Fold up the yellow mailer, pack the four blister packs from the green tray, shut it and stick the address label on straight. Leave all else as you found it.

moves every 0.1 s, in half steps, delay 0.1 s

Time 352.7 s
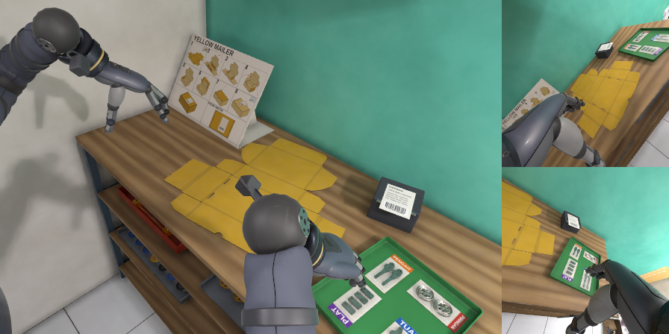C538 R534617333500600500588500547096t515488623i521606624m504606625r487607622l472604602e511604248 L446595413500600500412500453096t515512623i521394624m504394625r487393622l472396602e364586439

hold
R500494500 L500494500
R500482500e500482500 L500482500e500482500
R500466500e500466500 L500466500e500464500
R498452499e500454500 L498452499e500454500
R498446499e501450503 L498446499e504452500
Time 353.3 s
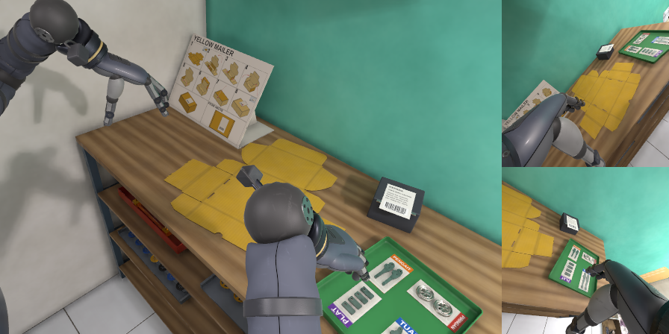C538 R534612333500600500588500547096t515488623i521606624m504606625r487607622l472604602e511600248 L446590413500600500412500453096t515512623i521394624m504394625r487393622l472396602e365582439

R500448500e502450501 L500448500e503452499
R500458500e500460500 L500460500e502462501
R500462500e500462500 L500462500e502462501
R500466500e499462497 L501464498e496458500
R500478500e498470496 L500476500e493466500
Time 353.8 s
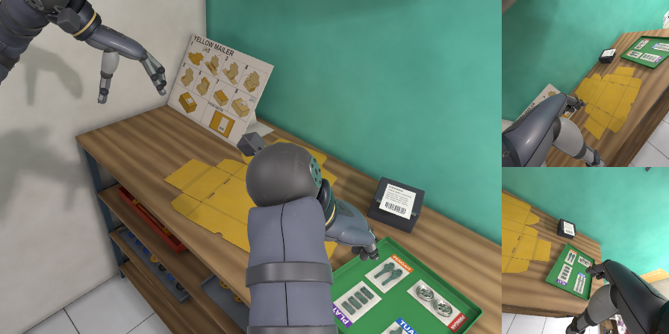C538 R534599333500600500588500547096t515488623i521606624m504606625r487607622l472604602e511588249 L446577413500600500412500453096t515512623i521394624m504394625r487393622l472396602e365571439

L498492499
R500498500
hold
hold
hold
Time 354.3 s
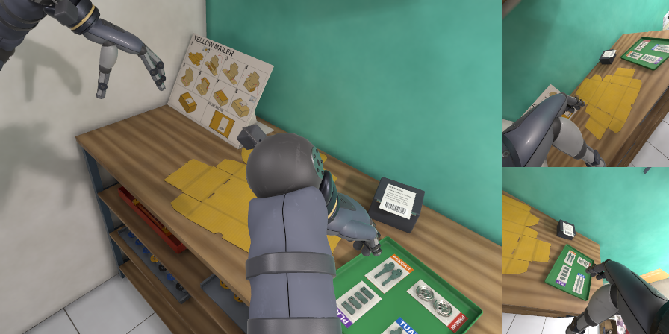C538 R534598333500600500588500547096t515488623i521606624m504606625r487607622l472604602e511584248 L446576413500600500412500453096t515512623i521394624m504394625r487393622l472396602e364566439

B503500504
B515500517
B530501536
R508506510 L508504510 B542502551
R507508515 L508506513 B546502555
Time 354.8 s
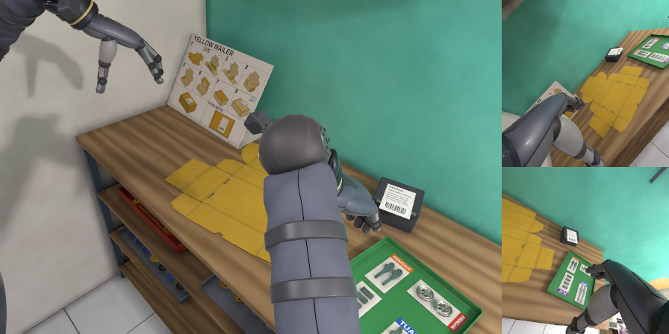C538 R538597346500600501585499553096t515488623i521606624m504606625r487607622l472604602e519584258 L445575420500600501415501447096t515512623i521394624m504394625r487393622l472396602e363566440

B543502550
L494498498 B532501538
R494492489 B516501519
L494494489
R497494486 L498494487
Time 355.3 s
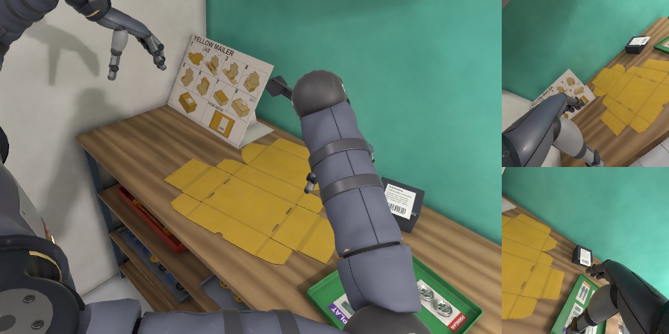C538 R545598378500600499577501564096t515488623i521606624m504606625r487607622l472604602e540584289 L443576438500600499423500436096t515512623i521394624m504394625r487393622l472396602e357566445

hold
hold
hold
hold
L497498497
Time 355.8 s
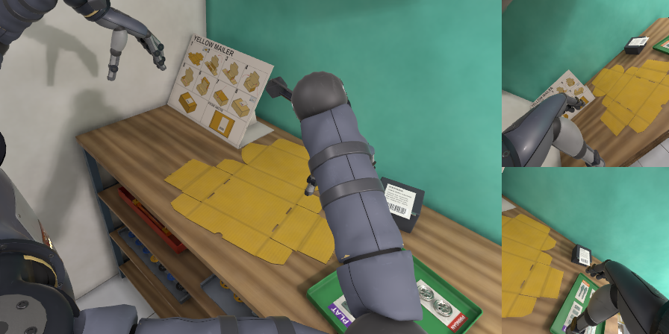C538 R545598376500600500577500564096t515488623i521606624m504606625r487607622l472604602e540584288 L443576437500600500423500436096t515512623i521394624m504394625r487393622l472396602e357566445

hold
hold
B500500500 E500501
E508514
E522541
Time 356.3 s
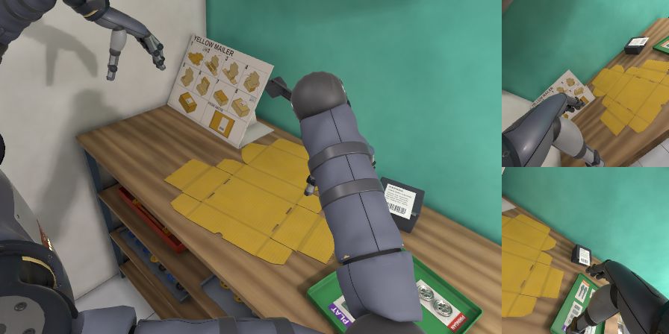C538 R545598376500600500577500564096t515488623i521606624m504606625r487607622l472604602e540584288 L443575436500600500423500436096t515512623i521394624m504394625r487393622l472396602e357566445

E537569
E545583
E540574
hold
hold
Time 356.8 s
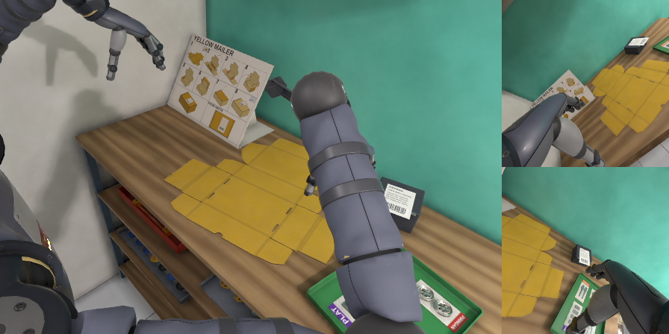C538 R545598376500600500577500564096t515488623i521606624m504606625r487607622l472604602e540584288 L443575436500600500423500436096t515512623i521394624m504394625r487393622l472396602e357566445

hold
hold
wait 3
Lt501499500i500499500
Lt524485503i501491496m500495499r500499500
Lt552455494i503480490m500483497r499490497l499497498
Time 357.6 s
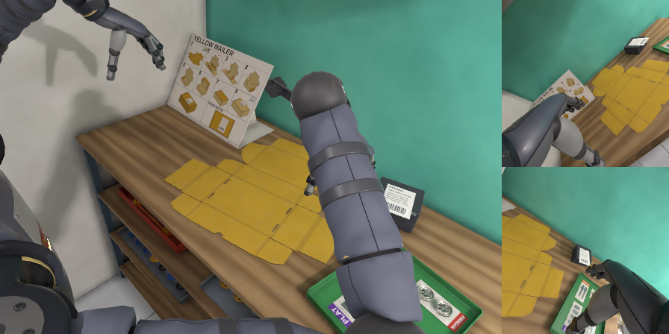C538 R545598376500600500577500564096t515488623i521606624m504606625r487607622l472604602e540584288 L443575436500600500423500436096t516511623i521394624m504394625r487393622l472396602e357566445

Lt558427475i505465476m500470490r497479491l496495496
Lt529411456i505468475m500463481r496475486l491488490
Lt494426458i503482483m500476486r496475481l489482483
Lt480456474m500487490r498484486
Lt484483491i500499499m501493494r499494496l497495495
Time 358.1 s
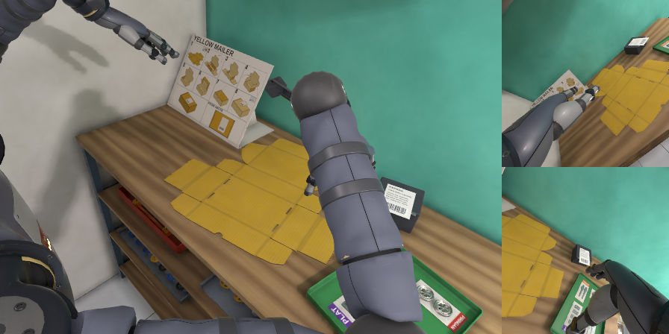C538 R545598376500600500577500564096t515488623i521606624m504606625r487607622l472604602e540584288 L443575436500600500423500436037t571408580i526359600m504353608r483362604l463383592e357566445

Lt492498502i501503503m500510507r500505505l499498498
Lt492507510i502513511m500563521r502541521l501514511
Lt486515515i503519515m501604493r506588505l508554515
Lt478519514i502522515m501592449r507594460l516580487
Lt480513508i501515509r504559440l514566456
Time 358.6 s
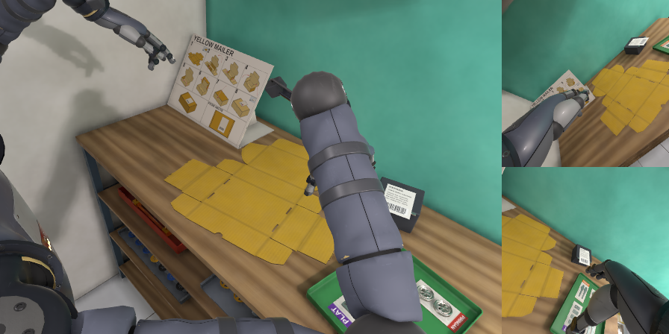C538 R545598376500600500577500564096t515488623i521606624m504606625r487607622l472604602e540584288 L443575436500600500423500436000t549410589i529374613m504436616r487426619l466416608e357566445

Lt487507504i500511505r502517455l511527451
Lt495503500i499507503l503502474
Lt500503501m500499495r500499494
Lt501503500i500502501m500499495r500499496l500499497
Ri499500500m500490500r500497501 Lt500502500
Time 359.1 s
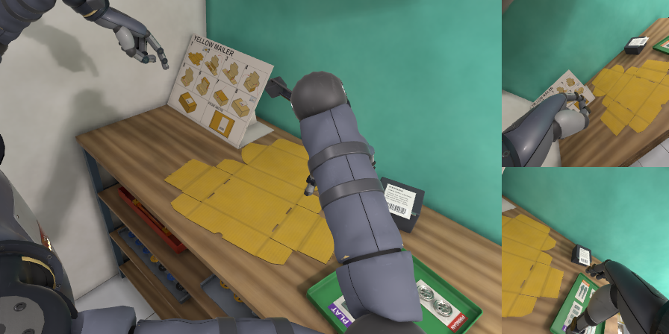C538 R545598376500600500577500564096t515488623i521606624m504606625r487607622l472604602e540584288 L443575436500600500423500436000t533420594i529390621m505461566r490462561l478463555e357566445

Ri497500500m500466493r500476499l501488505 Lt500501500
Ri495500500m501445471r501442481l504457504 Lt499500500
Ri495500500m502451457r502440455l507437481
Rm502473461r503462450l506450456
Rm501492480l503478457
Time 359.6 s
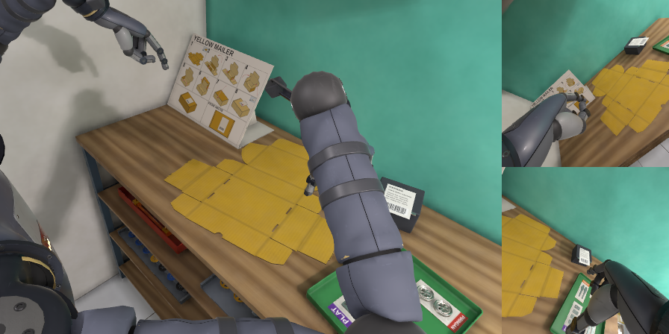C538 R545598376500600500577500564072t515488623i515605624m506545585r489541582l478540586e540584288 L443575436500600500423500436000t533422594i529390621m505460564r490462559l478462554e357566445

Rm500498493r501499489l500498476
Rm500500495r500500498l500501494
Rr500501496l500501496
hold
hold
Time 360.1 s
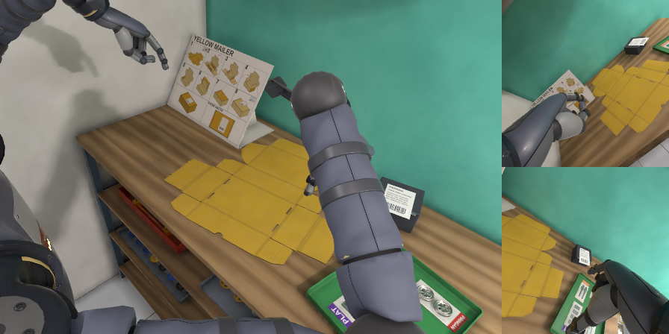C538 R545598376500600500577500564072t515488623i515605624m506544575r490540567l478539560e540584288 L443575436500600500423500436000t533422594i529390621m505460564r490462559l478462554e357566445

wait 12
R501500502
R505502507500498500500
R511506519498494501500
R518512534498490504500e495516528
R525520544498486504500e492524537
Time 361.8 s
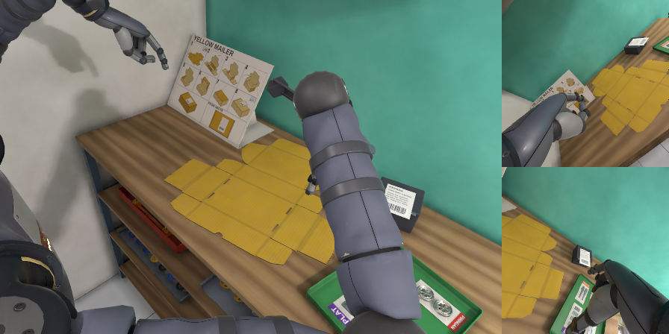C538 R547598379499600499575501566072t515488623i515605624m506544575r490541567l478539559e539585292 L443575436500600500423500436000t533422594i529390621m505460564r490462559l478462554e357566445

R529528553495482503500e489524544
R533536560495478503500e486522551
R534548564496476505500e482526556
R533558562495476503500e478530556
R530568557495476503500e473534557
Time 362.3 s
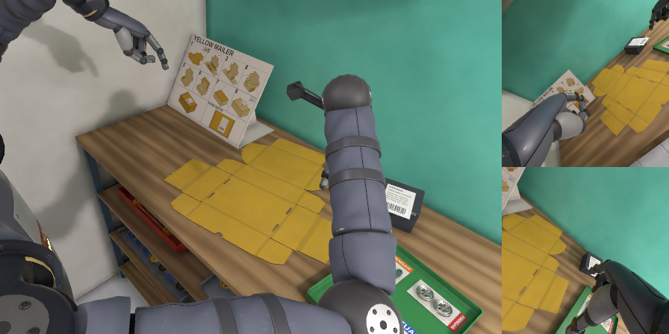C538 R554607392495600494563507578072t515488623i515605624m506544575r490541567l478539559e536590303 L443575436500600500423500436000t533422594i529390621m505460564r490462559l478462554e357566445

R523576552495478503500e471534554
R516580545495478503500e471530549
R508576536494480502500e473524542
R502568528496482501500e475524534
R499556520496486501500
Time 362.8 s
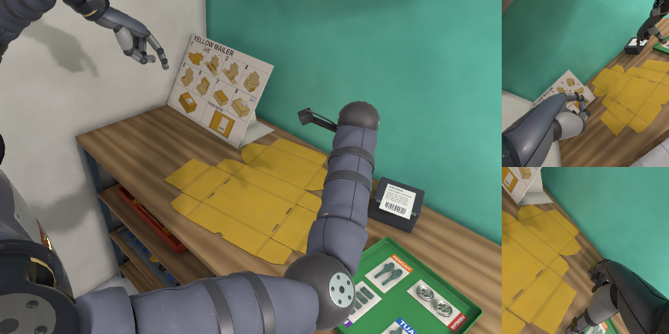C538 R559627405493599487545515588072t515488623i515605624m506544575r490541567l478539559e529598317 L443575436500600500423500436000t533422594i529390621m505460564r490462559l478462554e357566445

R499540513498492501500
R499520506500496500500
R500508500
hold
hold
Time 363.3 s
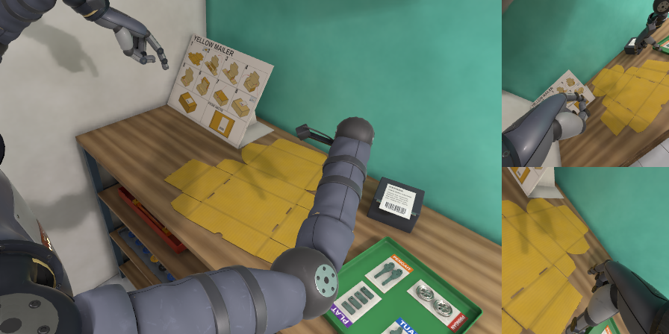C538 R559636408493598484538517591072t515488623i515605624m506544575r490541567l478539559e526600321 L443575436500600500423500436000t533422594i529390621m505460564r490462559l478462554e357566445

hold
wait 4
L503500501
L509502503502502499500
L516504506502506499500
L523508509502508499500e517514508
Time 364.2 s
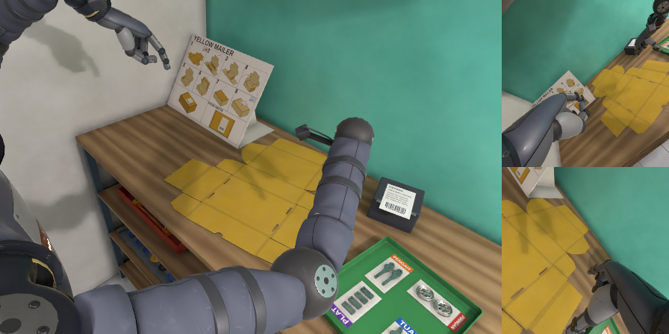C538 R559636408493599484538517591072t515488623i515605624m506544575r490541567l478539559e526600321 L444576437500600501422501437000t533422594i529390621m505460564r490462559l478462554e358566445

L531510513503510498500e521520510
L537514516503512498500e527522511
L541516518502512496500e527528511
L545524520504514495500e528534510
Re498504501 L547530523504514495500e530544509
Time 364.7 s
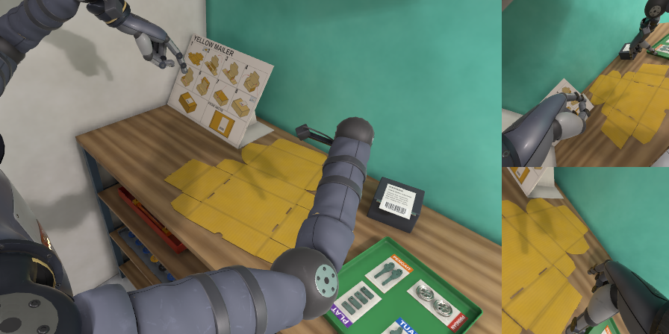C538 R559636408493599484538517591072t515488623i515605624m506544575r490541567l478539559e526600321 L454579441503600502416504446000t533422594i529390621m505460564r490462559l478462554e364571447

L550534527503514493500e531548506
L548542531503512493500e528556502
L544550533503512493500e528566498
L541556532500510493500e524570493
L536564536500506493500e517572489
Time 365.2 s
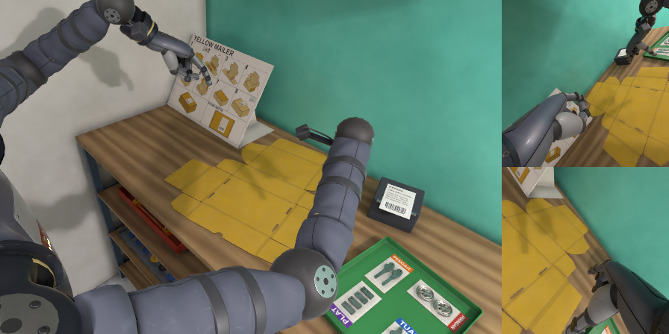C538 R559636408493599484538517591072t515488623i515605624m506544575r490541567l478539559e525600321 L468592450509600503410510457000t533422594i529390621m505460564r490462559l478462554e374589448

L529572538501504494500e513574484
L520578540e505576479
L511584541501500497500e504574473
L503586539e497570471
L495586535501498502500e493564468
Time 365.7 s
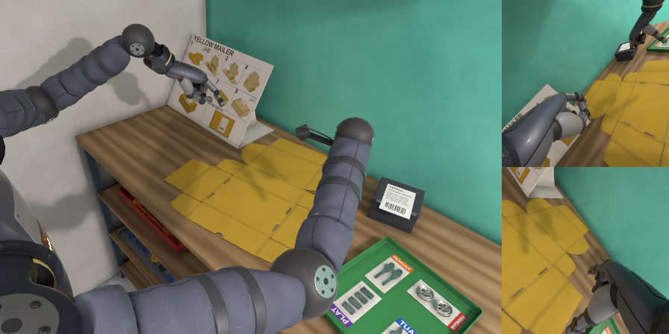C538 R559636408493599484538517591072t515488623i515605624m506544575r490541567l478539559e525601321 L473612460512599503410512459000t533422594i529390621m505460564r490462559l478462554e376605444

L488584532501496502500e492560467
L483580528501494502500e489552466
L480574524501494504500e489544469
L479564519501496504500e489536473
L480552514501496504500e490528478
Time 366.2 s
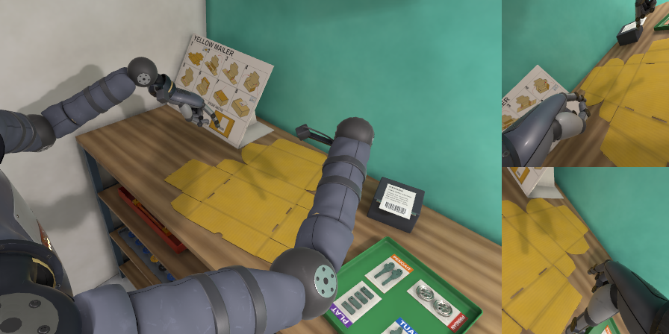C538 R559636408493599484538517591072t515488623i515605624m506544575r490541567l478539559e525600321 L468633468510599503411510455000t533422594i529390621m505460564r490462559l478462554e373621435

L485538510e493520483
L492522506501498502500e495512489
L495510503
hold
hold
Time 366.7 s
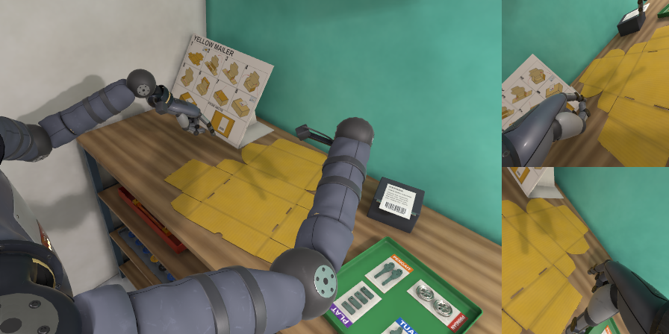C538 R559636408493599484538517591072t515488623i515605624m506544575r490541567l478539559e525601321 L466641470508600504412509454000t533422594i529390621m505460564r490462559l478462554e371625431

hold
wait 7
R499540506 L506540498
R497578509 L511578498
R496588505 L506588498498500501500
R500570500 L500570500
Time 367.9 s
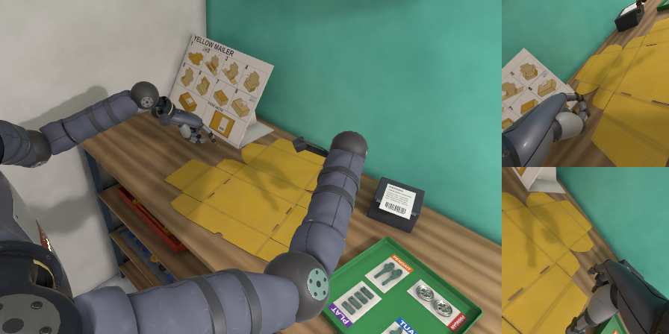C538 R559647409493598484538517591072t515488623i515605624m506544575r490541567l478539559e524604322 L467651470508600504412509454000t533422594i529390621m505460564r490462559l478462554e371628429

R499540498 L498540497
hold
hold
L500500500
hold
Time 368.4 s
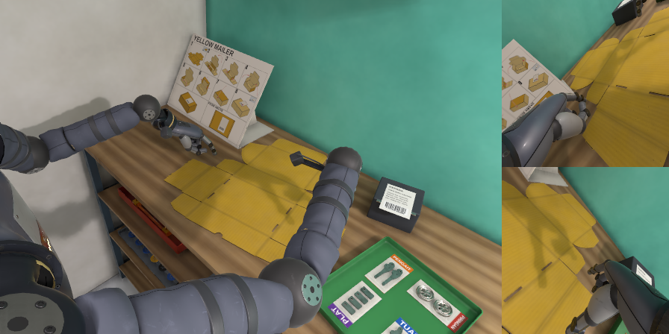C538 R559654409493599484538517591072t515488623i515605624m506544575r490541567l478539559e522607322 L467658470508600504412508454000t533422594i529390621m505460564r490462559l478462554e371631426

hold
hold
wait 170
R498526501500498500500 L497526499
R497550502 L496550501
R497552502 L497552499
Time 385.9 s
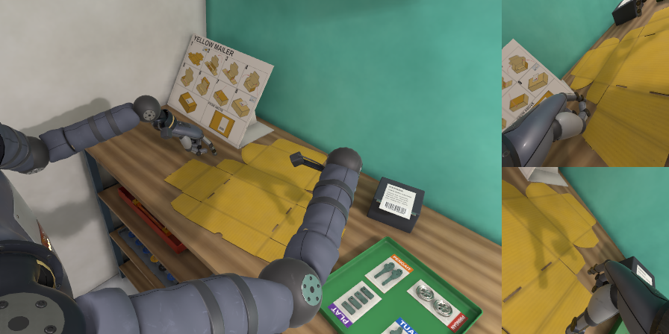C538 R558657409493598484537517591072t515488623i515605624m506544575r490541567l478539559e521609323 L466662470508600504412508454000t533422594i529390621m505460564r490462559l478462554e370632424

R497536499 L499538498
R493518490 L495520489
R484506480 L488506479
R475504466497504499500 L484504477499504503500
R465504459498508501500 L483504482499508503500i500504501
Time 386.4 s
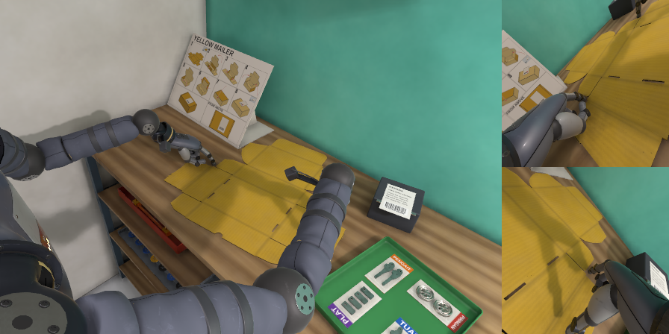C538 R556664407494599485537517591073t515488623i515607623m506544575r490541567l478539559e521615317 L465668467508600504412509454000t533422594i529387620m505460564r490462559l478462554e367634422

R460504455498510501500 L480504485499510503500i500505502
R456504457498510501500i501497501 L475504485499510503500
R455504458498510501500i501496502e505522451 L474504486498510501500
R454502461498508501500i502496502 L472504488498510501500i500506502
R451502463497508502500i502495502 L470504489499510503500i500507503
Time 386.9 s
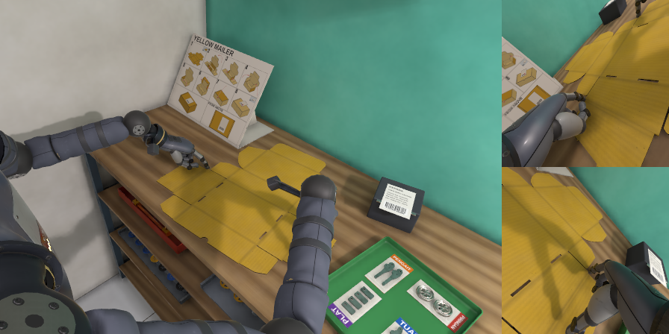C538 R545664396493599486546516588073t515488623i515607623m506544575r490541567l478539559e522622302 L459668464509600504408510461000t533422594i529387620m505460564r490462559l478462554e359631421

R447504468497508502500 L467504491499508503500
R446504471497508502500 L463504492499508503500
R445504472498506501500 L459504494499508503500i500507502
R443504476498506501500 L459504497498508504500i500506502
R442504479497506502500 L459504497498508504500i500506502
